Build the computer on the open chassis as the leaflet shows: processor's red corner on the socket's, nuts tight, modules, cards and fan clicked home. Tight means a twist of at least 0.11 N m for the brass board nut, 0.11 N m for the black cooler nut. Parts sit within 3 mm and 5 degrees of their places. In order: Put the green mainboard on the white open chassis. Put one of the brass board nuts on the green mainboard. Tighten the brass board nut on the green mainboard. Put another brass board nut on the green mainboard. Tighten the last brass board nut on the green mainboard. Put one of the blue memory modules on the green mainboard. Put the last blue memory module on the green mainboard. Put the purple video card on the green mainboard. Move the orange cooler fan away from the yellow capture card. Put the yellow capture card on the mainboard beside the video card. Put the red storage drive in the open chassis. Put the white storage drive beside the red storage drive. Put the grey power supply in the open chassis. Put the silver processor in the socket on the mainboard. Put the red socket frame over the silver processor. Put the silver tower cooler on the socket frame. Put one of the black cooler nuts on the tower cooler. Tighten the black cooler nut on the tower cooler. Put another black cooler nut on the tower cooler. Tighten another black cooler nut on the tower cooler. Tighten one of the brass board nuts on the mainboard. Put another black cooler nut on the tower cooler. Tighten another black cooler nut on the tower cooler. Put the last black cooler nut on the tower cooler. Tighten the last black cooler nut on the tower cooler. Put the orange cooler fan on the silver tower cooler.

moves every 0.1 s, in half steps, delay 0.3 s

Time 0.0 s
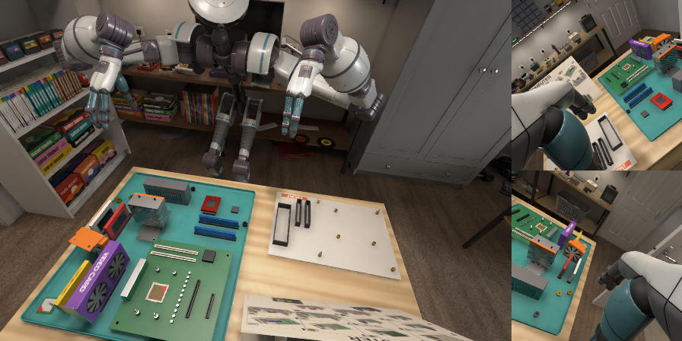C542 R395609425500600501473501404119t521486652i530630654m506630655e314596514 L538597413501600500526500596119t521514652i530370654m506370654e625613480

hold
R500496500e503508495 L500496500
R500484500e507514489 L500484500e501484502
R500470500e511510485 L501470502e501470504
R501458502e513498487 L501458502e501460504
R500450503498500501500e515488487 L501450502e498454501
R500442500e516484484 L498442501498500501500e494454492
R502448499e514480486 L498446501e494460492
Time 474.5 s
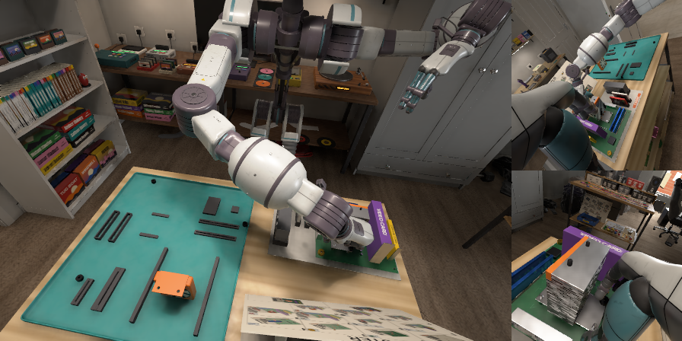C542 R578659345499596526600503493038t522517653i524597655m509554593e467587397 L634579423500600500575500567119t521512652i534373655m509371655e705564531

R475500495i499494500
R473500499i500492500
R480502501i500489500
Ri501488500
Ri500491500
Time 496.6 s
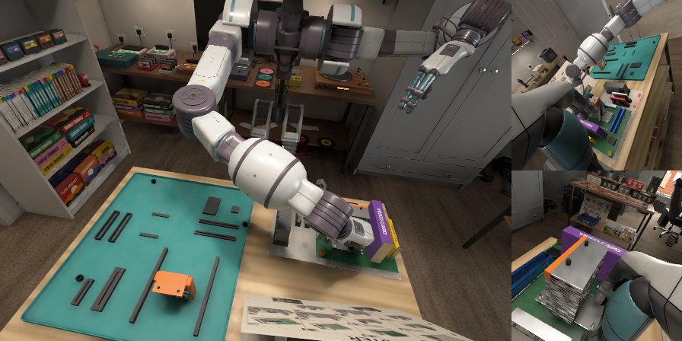C542 R578659345499596527600503493032t522517653i525585653m509554593e467589398 L634579423500600500575500567119t521512652i534373655m509371655e705564531

R485510492i494526500e490494501
R483510498i495525500
R490508503i496521499
hold
Ri499502499
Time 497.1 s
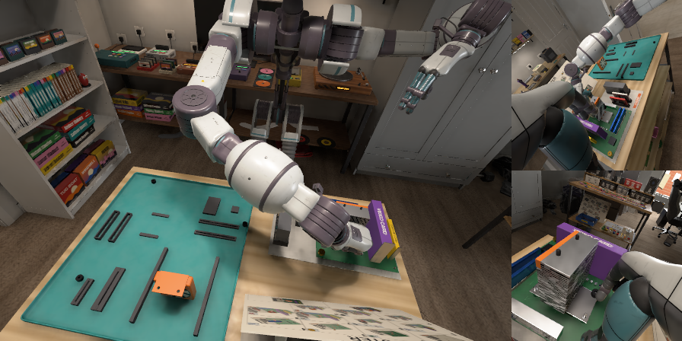C542 R574659340499596527600503493038t522517653i521596654m509554593e466588397 L634579423500600500575500567119t521512652i534373655m509371655e705564531

Ri500496500
Ri500492500
R501502502i501500500
R506504492497494500500t500504500i502494501
R513504484494486499500t500508500i502491501
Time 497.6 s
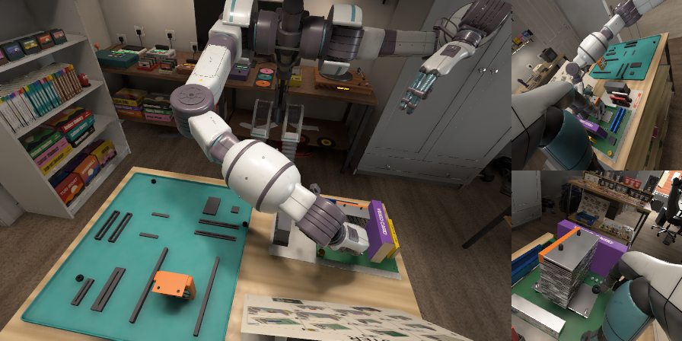C542 R574660341499596526600503492047t522517653i519615654m509554593e465588398 L635579423500600500575500567119t521512652i534373655m509371655e705564531

R526504484493484498500t500510500i502487501
R536506490492484496500t500509500i501487500
R538506499492484496500t500508500i501488500
R536506506493484498500t500507500i501489500
R529502513493484498500t500501500i501489500
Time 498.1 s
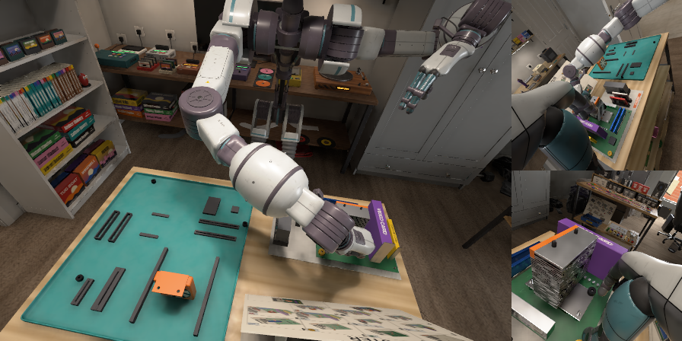C542 R579661337498598522600501502031t522526653i521602655m509554593e473590397 L634579423500600500575500567119t521512652i534373655m509371655e705564531

R521502516492484496500t500502500i501489500
R511500519492484496500t500500499i500499500e499494498
R505500522493486498500t500506499i500498500m500500497e493492498
R502498514494490499500t500501500i500499500m499500500e494496499
Ri500496500e500502500
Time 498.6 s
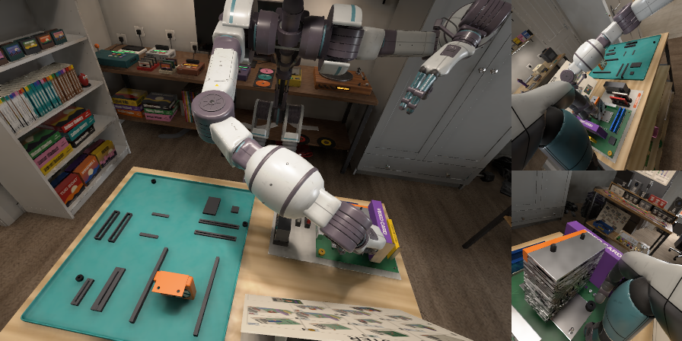C542 R586662341498599515598499518018t522531653i523586655m509554593e479591397 L635579423500600500575500567119t521512652i534373655m509371655e705564531

Ri499500500m500500501
Rt500503499i500496499m500500499
Rt500505499i500496499m501500496
hold
Ri500498500m500500496
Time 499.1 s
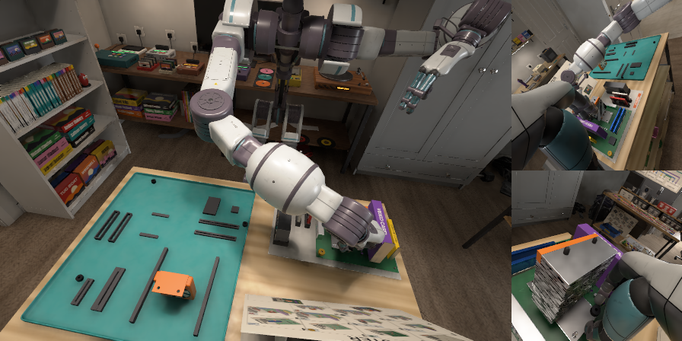C542 R586661342498599512598499522016t522533653i523585654m508554592e478590397 L634579423500600500575500567119t521512652i534373655m509371655e705564531

R499500498t500496501i500503501m500500504
Rt500497501i500503501
Rt500496501i500501501m500500503
Rm500501501
Rt500498500
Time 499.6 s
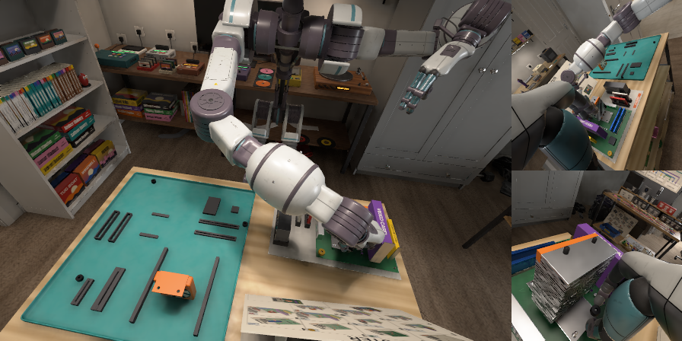C542 R586661342498599512598499522012t522536653i523583654m509554590e478590397 L634579423500600500575500567119t521512652i534373655m509371655e705564531

Rt500503500i500497500
Rt499504500i500494500
Rt500504500
Rt500504500i500499500
Rt501504500
R498502501t501505500
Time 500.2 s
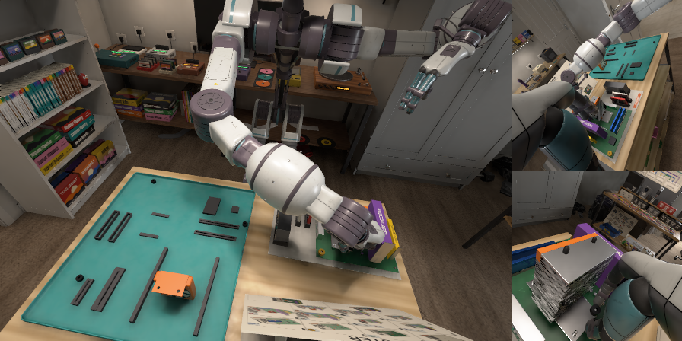C542 R586661342498599512598499522011t521536653i523581655m509555593e478590397 L634579423500600500575500567119t521512652i534373655m509371655e705564531

Rt501505500
Rt501506500
Rt501506500
Rt501507499
Rt502507499
Rt502507499
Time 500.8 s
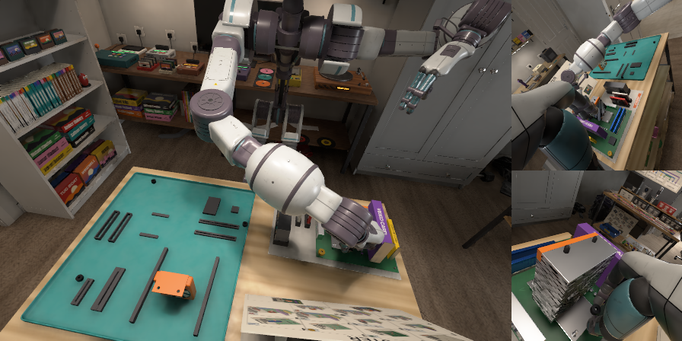C542 R585662342498599512598499522007t520541654i523581655m509555593e478590397 L634579423500600500575500567119t521512652i534373655m509371655e705564531

hold
Rt502505500
Rt502505500
Rt503504499i501495499
Rt503510496i502488497m500500497
Rt504516494i503482495m500499496
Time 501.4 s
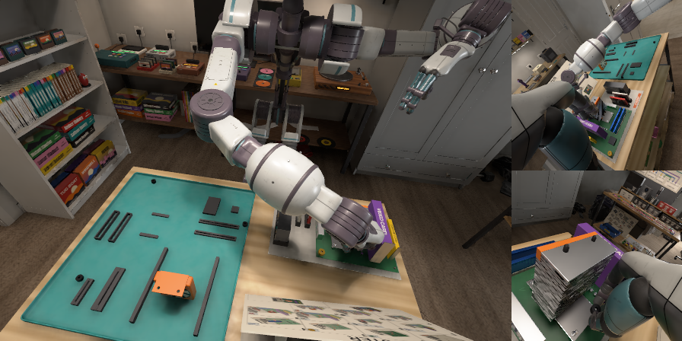C542 R585662342498599512598499522001t519547654i523581655m509555593e478590397 L634579423500600500575500567119t521512652i534373655m509371655e705564531

Rt504518493i503481494
R501500502m500500496
R500500503501504502500m500500496
R500500503501512502500m500500496
R500500503500518500500m500500496
R498500504500520500500
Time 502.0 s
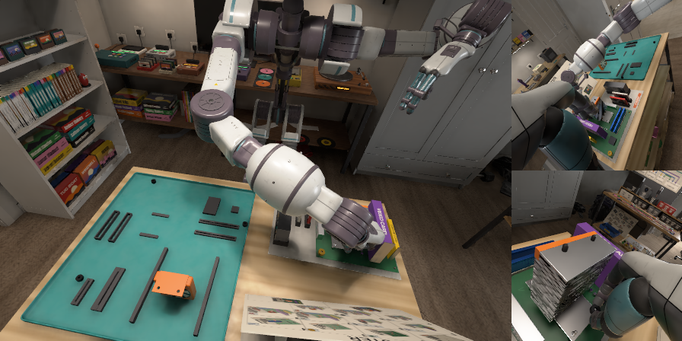C542 R586662342498599512598500521000t518548653i524578655m509554587e478590397 L635579423500600500575500567119t521512652i534373655m509371655e705564531

R498500504502522499500t506517494m500500496
R497500503502522499500
R498500504499520498500t509516495m500500497
R498500504499520498500e470486499
R498500504500522500500m500501498
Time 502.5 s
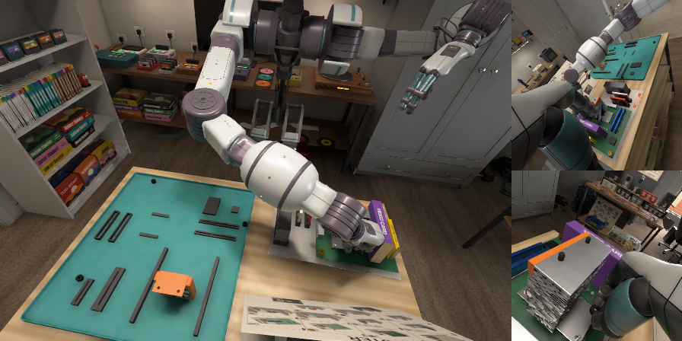C542 R586662342500599513600500504000t516549652i524577654m509554582e473590397 L634579423500600500575500567119t521512652i534373655m509371655e705564531

R497500505500522500500
R498500507502522499500
R498500507502522499500t512515495m500501499
R498500507500520500500
R498500507500520500500
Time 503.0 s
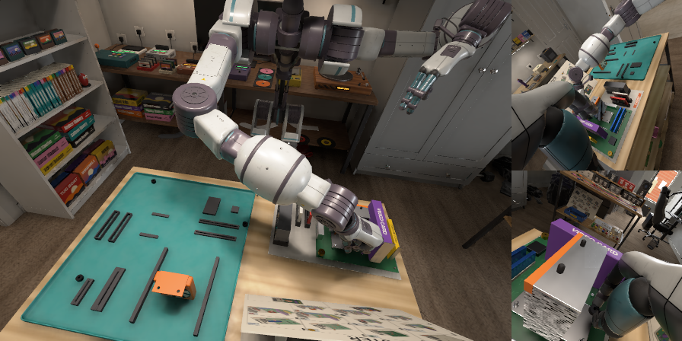C542 R585662342502599512599500485000t515551652i524577654m509555579e466586397 L635579423500600500575500567119t521512652i534373655m509371655e705564531

R499498508502522499500
R501498510502522499500t514513496e486474499
R501498510502522499500
R502498512500522500500
R502500514500520500500t507510497
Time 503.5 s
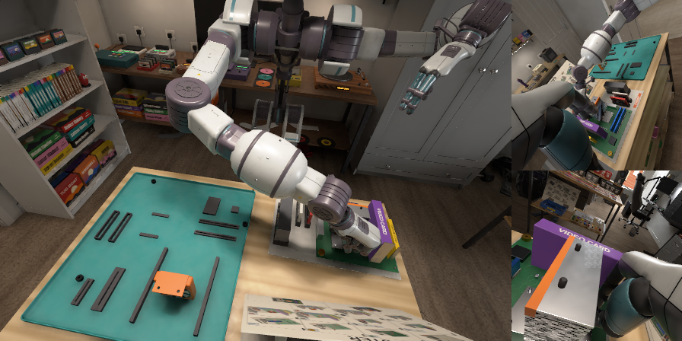C542 R585662342505599511594500466000t514553651i524576654m509556578e462583397 L635579422500600500575500567119t521512652i534373655m509371655e705564531

R503500513502520499500
R503500513502516499500
R503498513500508500500
hold
hold
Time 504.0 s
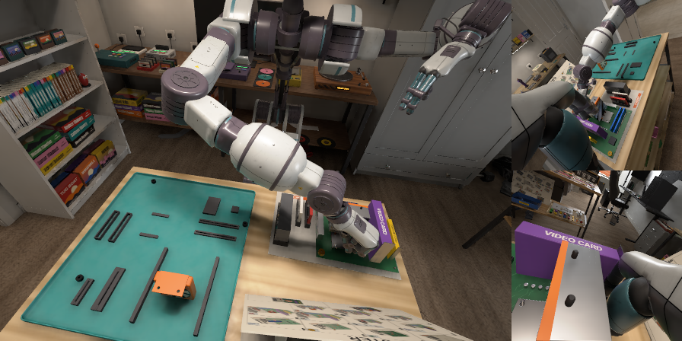C542 R585662342507599510585499447000t514557650i524575654m509556578e459575397 L634579422500600500575500567119t521512652i534373655m509371655e705564531

hold
R503486510e500486497
R503474510
R503468510
R499478508t507504499i502491497
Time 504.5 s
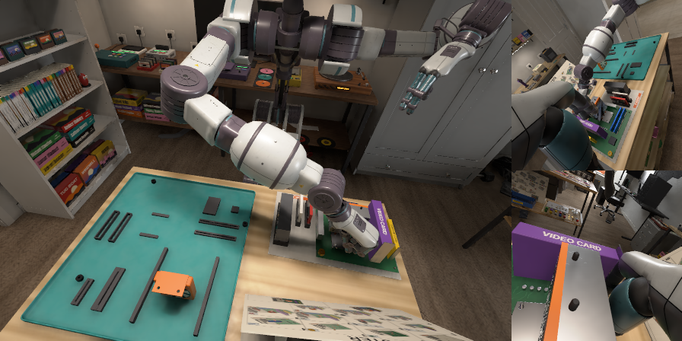C542 R585662342507599510584499446000t514557649i524575654m509556578e459575396 L634579422500600500575500567119t521512652i534373655m509371655e705564531

R500486503t506506498i501491497m500500501
hold
Rt504493503i498505502m499498515
Ri499503502
R500500500t504494503i499502502
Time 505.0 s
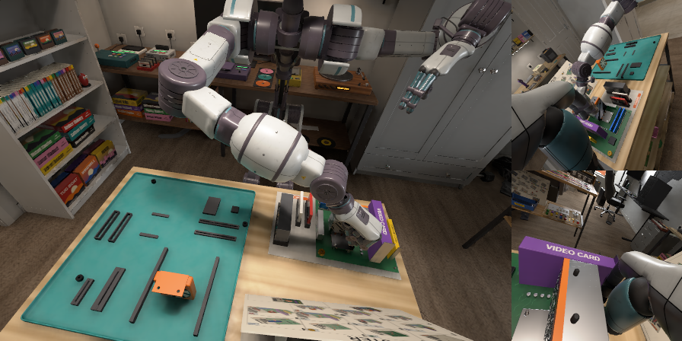C542 R585656343507599510585499447000t517558650i525570653m509556578e459571396 L635579423500600500575500567119t521512652i534373655m509371655e705564531

Ri500498501
Ri500496500
R500500500i501495500
R500498500i501495500
Ri501495500
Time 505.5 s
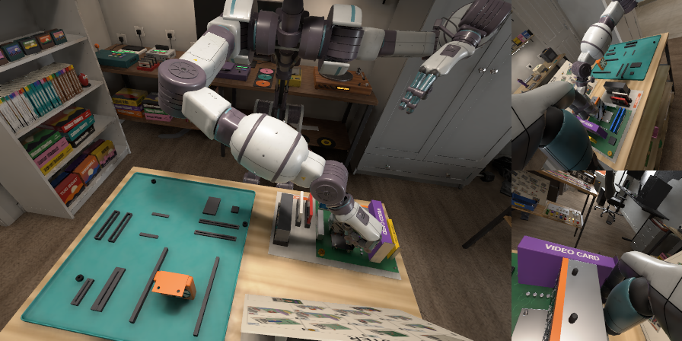C542 R585656343507599510585499447000t521551653i524572655m508554593e459571396 L634579423500600500575500567119t521512652i534373655m509371655e705564531

Rt501504499i501496498m500500499
Rt502511497i502489496m501500497
Rt501510497i501492497m501499496
Rt501504499i500497499m500500496
Rt500499500i499500500m500500498
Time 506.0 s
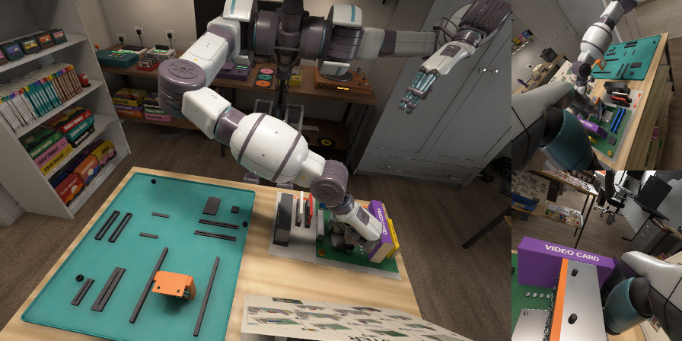C542 R585656343507599510585499447000t521552653i525567655m508554592e459571396 L634579423500600500575500567119t521512652i534373655m509371655e705564531

Rt500490500i499508500m500500502
Rt500483500i498514500m500500504
Rt500482500i498515500
Rt500488500m500501502
hold
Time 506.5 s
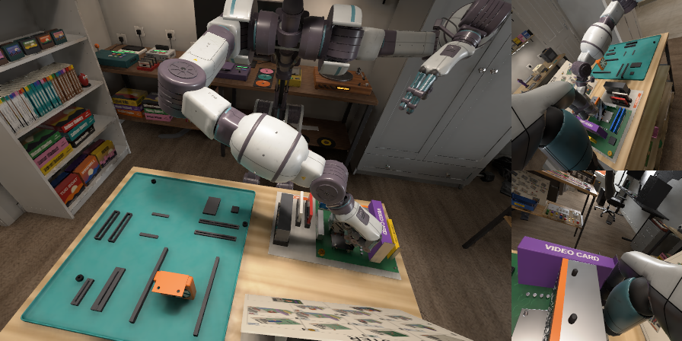C542 R585656343507599510585499447000t521548653i524571655m509554590e459571396 L634579423500600500575500567119t521512652i534373655m509371655e705564531

hold
hold
R502500499502498499500
R502500499502492499500
R500500500503486500500
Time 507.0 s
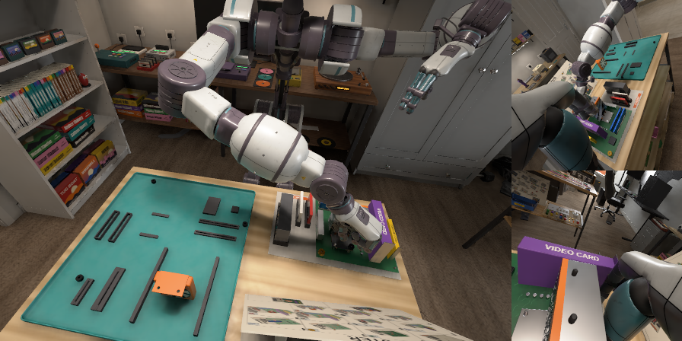C542 R585656343507599510585499447016t521533653i523584655m509554593e459571396 L634579423500600500575500567119t521512652i534373655m509371655e705564531

R500500500503484500500
R500502497503482500500
R500502497502482499500
R502500499502482499500
R500500500503482500500e511516501
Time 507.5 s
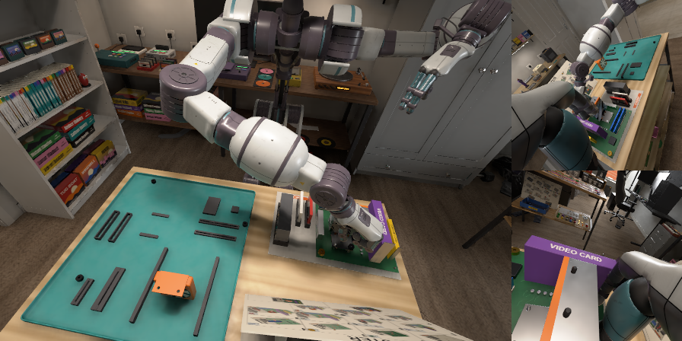C542 R585656343506599512590500456016t521533653i523584655m509555593e459574396 L634579423500600500575500567119t521512652i534373655m509371655e705564531

R500500497503482500500
R502500499503482497500
R502502499503484497500
R500500497503484500500
R499500498503482500500
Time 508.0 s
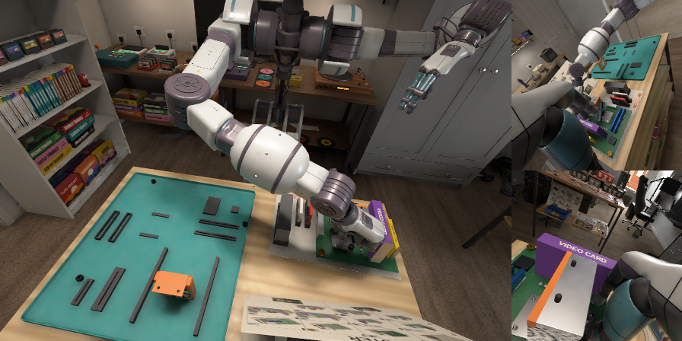C542 R585656343504599515596500472016t521533653i523584655m509555593e462580397 L634579423500600500575500567119t521512652i534373655m509371655e705564531

R500502500503482497500
R502506499503484497500
R502514499502488499500e520510499
R502520499500494500500
R499524498500498500500
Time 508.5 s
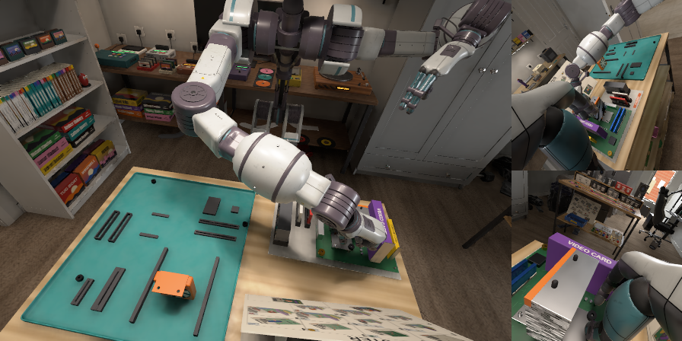C542 R585656343504598518599498488016t521533653i523584655m509555593e466586397 L635579423500600500575500567119t521512652i534373655m509371655e705564531

R500520500501490502500
R502508499500478500500
R504502499500472500500
R502504499501470502500
R503502500500478500500
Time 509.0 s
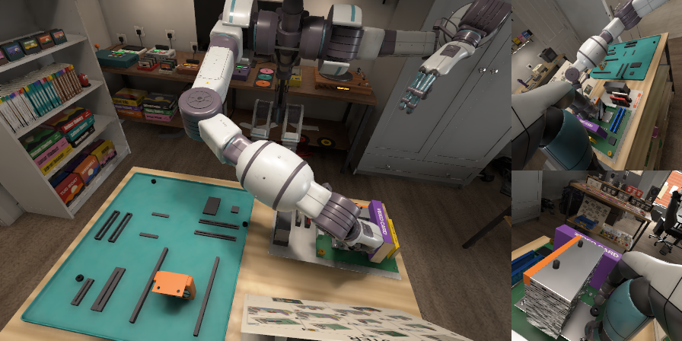C542 R586661342502598519600498500016t521533653i523584655m509555593e472590397 L634579423500600500575500567119t521512652i534373655m509371655e705564531

hold
hold
Ri500499500
Rt500504500i501495500
R500502500
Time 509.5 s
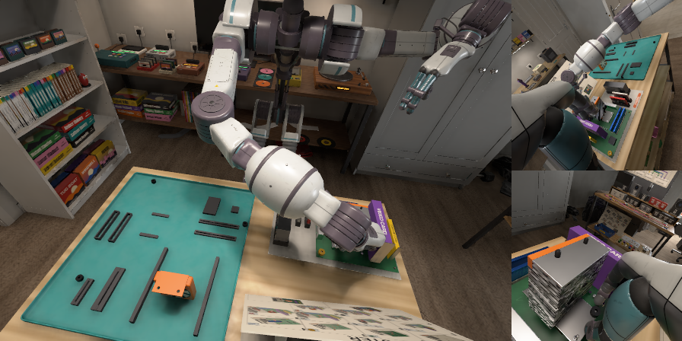C542 R586661342499598519599498515016t522533653i523584655m509555593e478592397 L635579423500600500575500567119t521512652i534373655m509371655e705564531

Rt500504500i501495500
Rt500504500i500495500
Rt500504500i500499500
Rt500504500
Rt500504500i500501499
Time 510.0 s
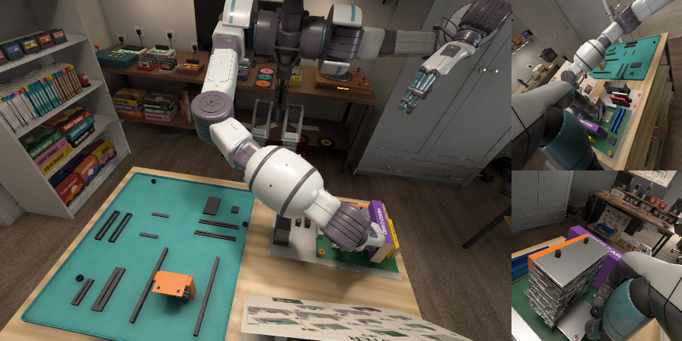C542 R586661342499598519599498515011t522536653i524580655m509555593e479591397 L634579423500600500575500567119t521512652i534373655m509371655e705564531

Rt500505500
Rt500505500
Rt500505500i500501500
Rt500505499
Rt500505499
Rt499505500
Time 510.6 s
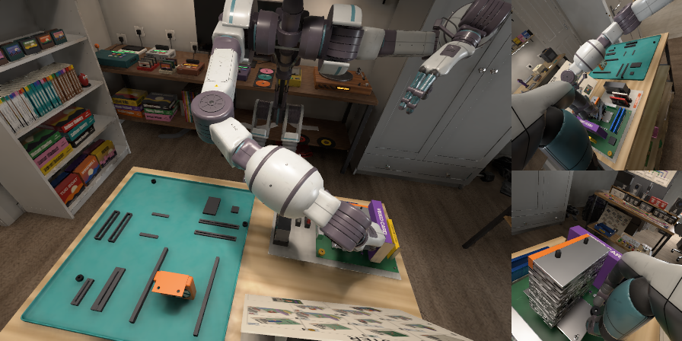C542 R586661342499598519599498515006t522541654i523580655m509555593e479591397 L634579423500600500575500567119t521512652i534373655m509371655e705564531

Rt499500500
Rt500505498i501493498m500500498
Rt501511496i502487497m500499496
Rt501514495i502485496
Rm500500496
R499502498t501514495m500500496
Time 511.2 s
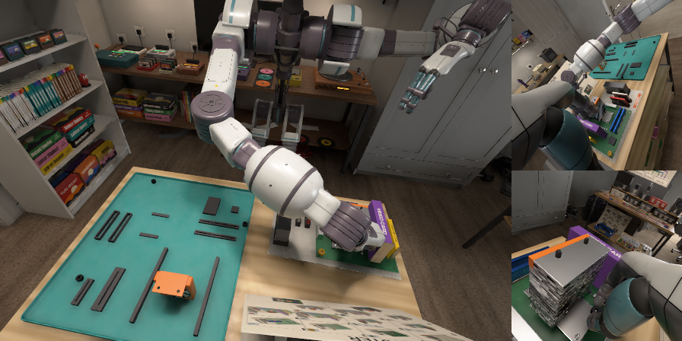C542 R586661342499598519599498515002t522545653i523580655m509555593e478591397 L634579423500600500575500567119t521512652i534373655m509371655e705564531

Rm500500496
R497502497500506500500i502487496m500500496
R497502497500514500500e480492498
R499500498500518500500m500500496
R497500500500520500500
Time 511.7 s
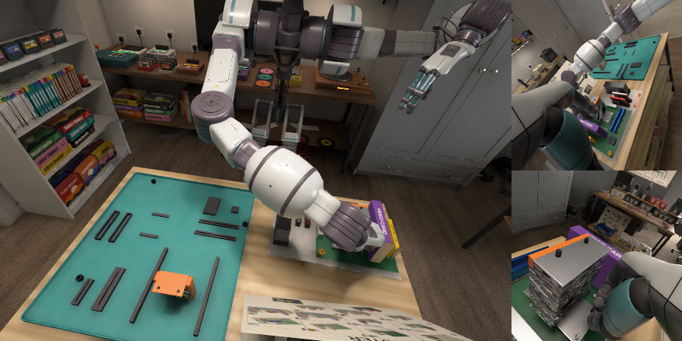C542 R586661342499598519599498515000t522546652i524578654m509554586e478592397 L634579423500600500575500567119t521512652i534373655m509371655e705564531

R497500500500520500500m500500496
R497500500500520500500
R497500500500520500500
R497500500500518500500t502510497i502488497m500502499
R497500500499518498500t502512496i502486496
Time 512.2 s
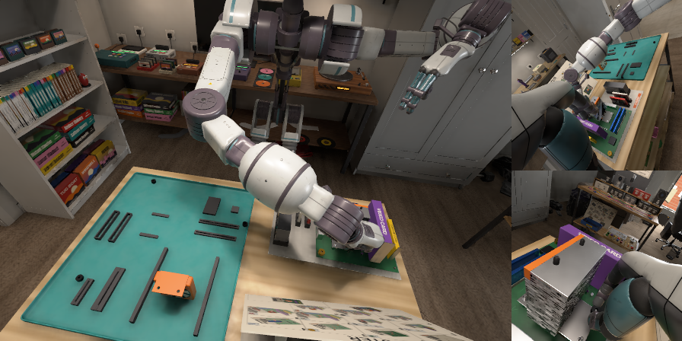C542 R585661342502598520600499499000t522547652i524578654m509554581e472590397 L635579423500600500575500567119t521512652i534373655m509371655e705564531

R497500500499520498500e476486499
R497500500500520500500
R497500500500520500500t503512496
R497500500500520500500
R497500500500520500500
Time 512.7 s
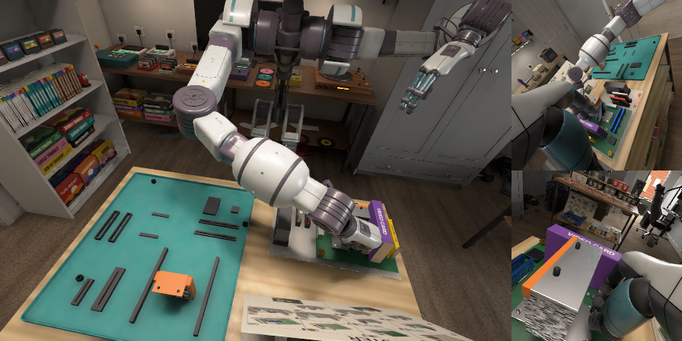C542 R585662343505598519598498481000t521547652i524578654m509556579e466588398 L635579423500600500575500567119t521512652i534373655m509371655e705564531

R497500500500520500500
R497500500500518500500e485476497
R497500500499518498500
R497500500500520500500
R497500500500520500500
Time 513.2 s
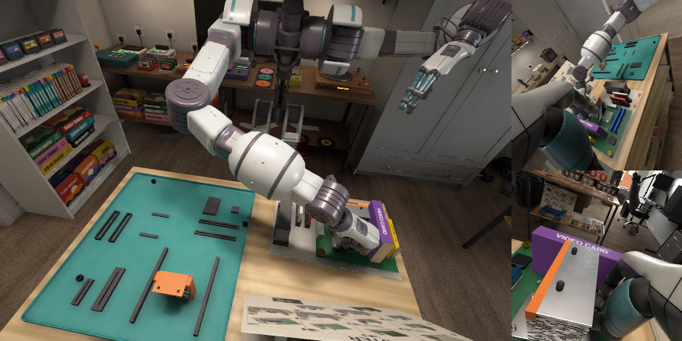C542 R585662343508598518593499463000t521547652i524578654m509556579e461584397 L635579423500600500575500567119t521512652i534373655m509371655e705564531

R497500500500520500500
R498500501500520500500t504512497
R498500501500520500500e500468497
R498500501500514500500
hold
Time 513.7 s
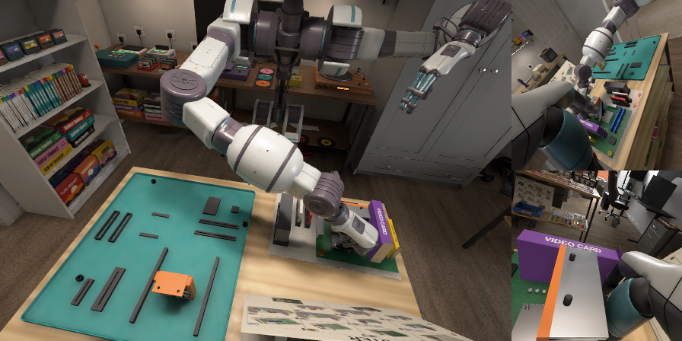C542 R585662343511598516585499447000t521547652i524578654m509556579e458577397 L635579423500600500575500567119t521512652i534373655m509371655e705564531

Rt503511496i502487496
hold
Rt503512496i502486496
hold
Rt502511496i501487496
Rt501505499i500494499
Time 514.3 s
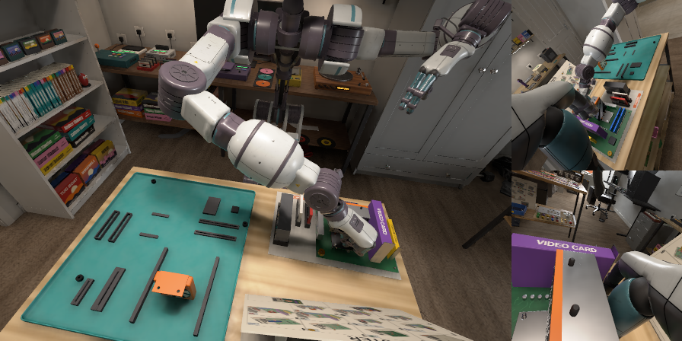C542 R585662343513598515579499439000t522547652i524578655m509556579e458573396 L635579423500600500575500567119t521512652i534373655m509371655e705564531

Rt500499500i501500500
Ri500501500
hold
Rt501499500i500501500
Rt500498500i500501500
Rt501492500i500506499m500499502
Rt500486500i499507499m500499507
Rt500484501i499505500
Rt499486501i499501501m500500507
R500500500500496500500t499490501i500498501m500500507
R502500499500490500500i500497500m500499506
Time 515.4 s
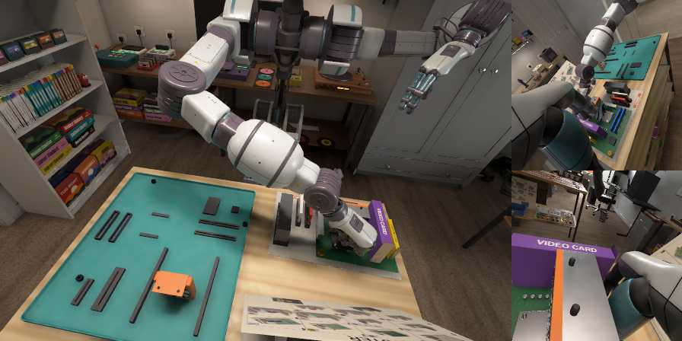C542 R585662343513598515579499439009t522540652i524585654m509555581e458573396 L634579423500600500575500567119t521512652i534373655m509371655e705564531

R500500497497480500500i500497500m500500503
R500500497496470501500t499499500m500500502
R500498497496464501500t499501500
R502500499496464501500t500505500e514532501
R502500499496464501500t500506500
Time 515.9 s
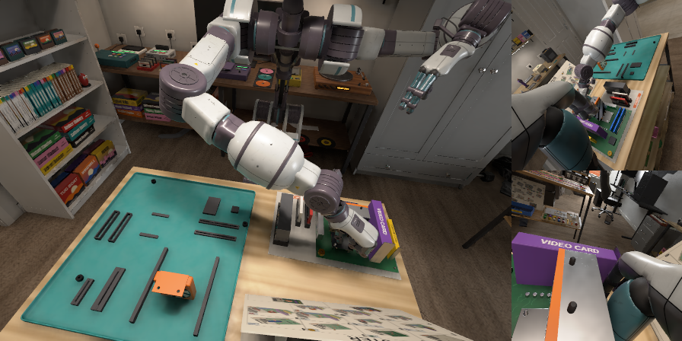C542 R585661343512598515584498446023t522526653i523584655m509554591e459575397 L635579423500600500575500567119t521512652i534373655m509371655e705564531

R502500499496464501500t500505500
R502498499497464500500t500504500
R502500499498464501500t500502500
R503502497497464503500m500500501e540512495
R504502499497464503500
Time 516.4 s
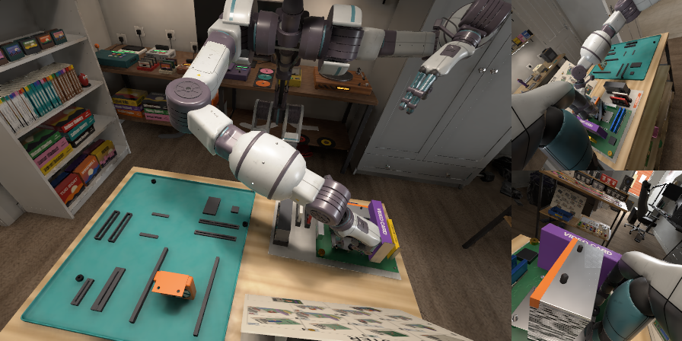C542 R585661343506599514597497477017t521531653i523583655m509555592e462584397 L634579423500600500575500567119t521512652i534373655m509371655e705564531

R502502499500464503500
R502504499500464503500
R502502499500476503500
hold
R499500498501498502500
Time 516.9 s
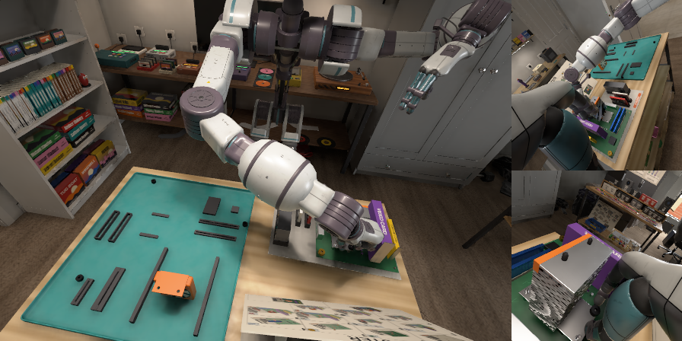C542 R585661342500599513599498514015t522533653i523583655m509554593e475590397 L635579423500600500575500567119t521512652i534373655m509371655e705564531

hold
hold
Ri500499500
Rt500504500i501495500
Rt500505500i501494500
